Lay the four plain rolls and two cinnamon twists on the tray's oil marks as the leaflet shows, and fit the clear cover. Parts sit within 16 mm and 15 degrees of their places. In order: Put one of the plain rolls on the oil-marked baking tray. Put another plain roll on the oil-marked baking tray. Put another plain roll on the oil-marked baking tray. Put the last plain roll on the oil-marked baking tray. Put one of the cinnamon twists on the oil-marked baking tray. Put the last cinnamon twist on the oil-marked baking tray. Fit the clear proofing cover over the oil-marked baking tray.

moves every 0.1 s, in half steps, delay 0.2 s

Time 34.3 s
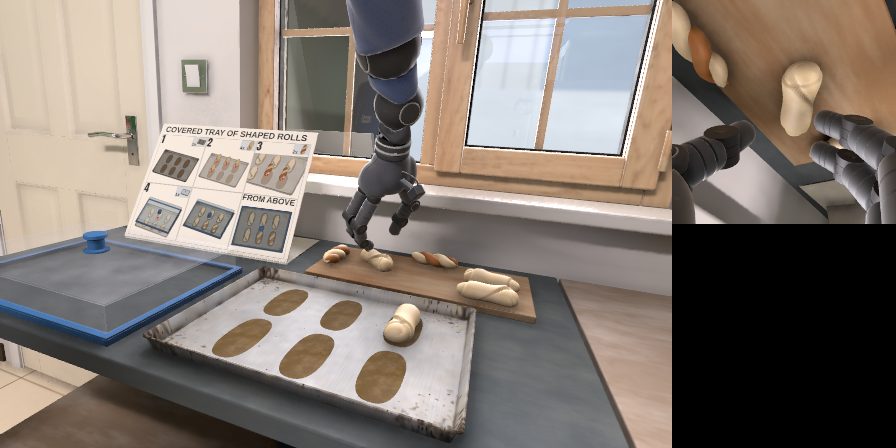C514 R524551440502590543413523456049t500463676i515535678m485535678e489412313

Re488494525
Re488496525
R498496498e487496527
Re487496527
Re487498527
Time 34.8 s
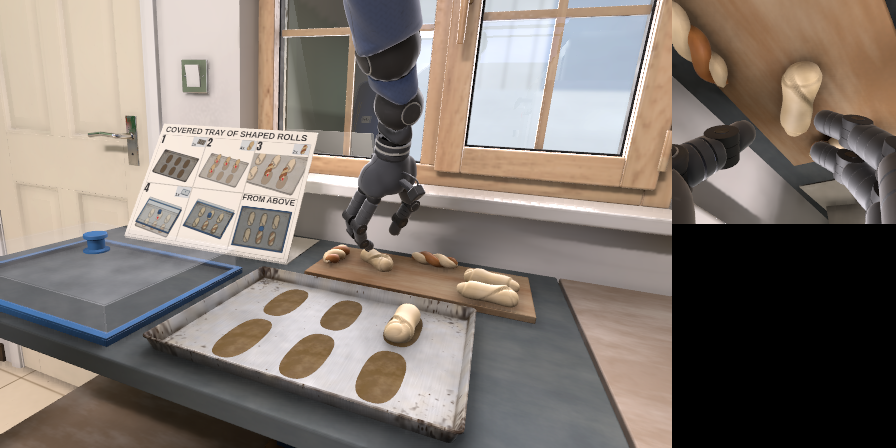C514 R524551440502590543413523456050t500463676i515535678m485535678e485407318

Re487498527
Re487498527
R498496496e487500527
R496502496496500500500e487506533
R496510498484500505500e485518549
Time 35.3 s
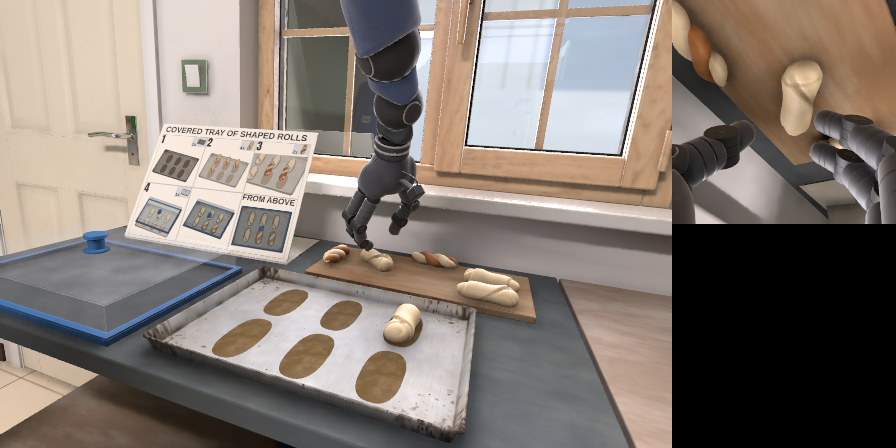C514 R524551440502590543413523456049t500463676i515535678m485535678e480402324

R496516500473500508500e484532565
R498522502469500507500
R498520500469500507500
R496516500469502507500e483552573
R496516500471502505500t500504500i500496500m500496500e486558569
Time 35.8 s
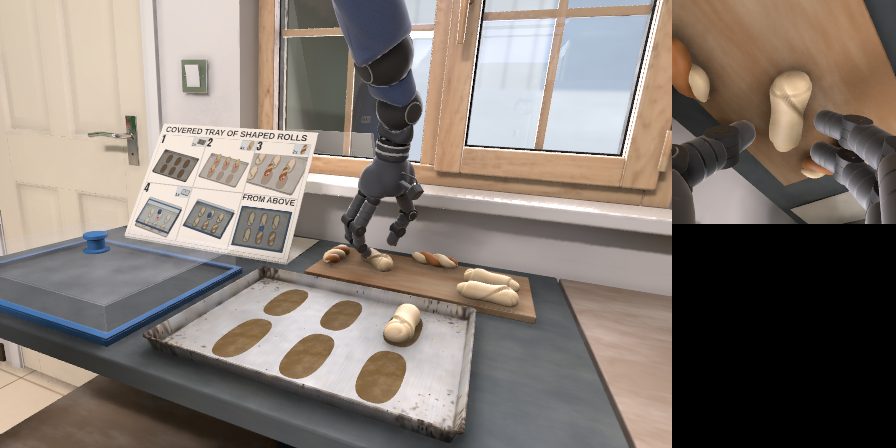C514 R524556440496597523412508453049t500463676i515535678m485535678e474406339

R496520498480500502500t500503500i500498500m500498500e489552555
R498520498488500501500t500501500i500499500m500500501
R498512498t500505500i500495500m500496500
R498502498
Ri500495500m500495500
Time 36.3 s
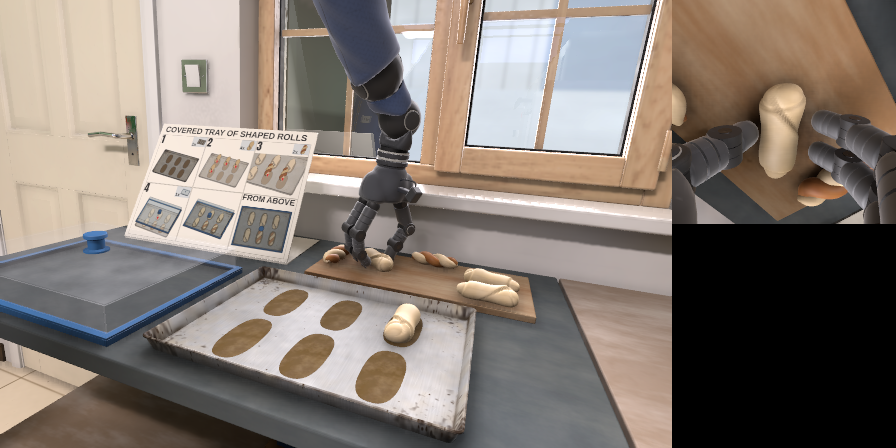C514 R523562440493600506412497453044t500466676i515533678m485533678e471414349

Rt500505500i500495500m500495500
Rt500505500i500495500m500495500
Rt500499500i500500499m500495500
Rm500499500
Rt500504499i500497499m500499499
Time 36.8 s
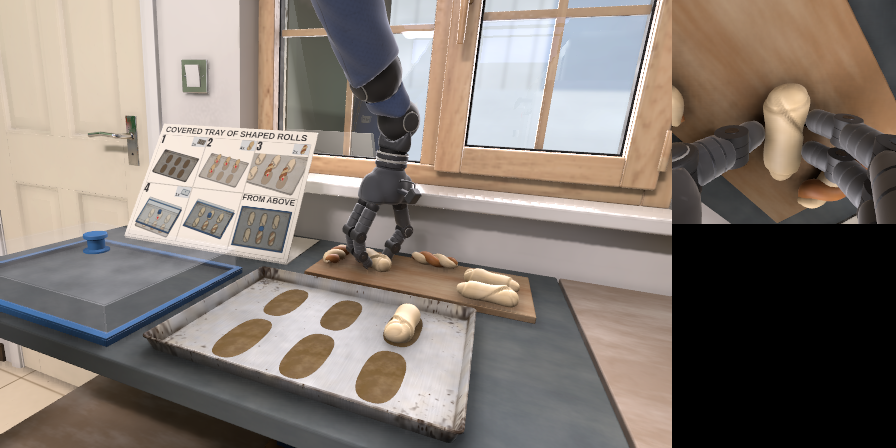C514 R523562440494600507412497453033t500471677i515528678m485527678e471414349

Rt500508498i500494499m500497499
Rt500510497i500493499m500495498
Ri500493499m500494499
Rt500507498
hold
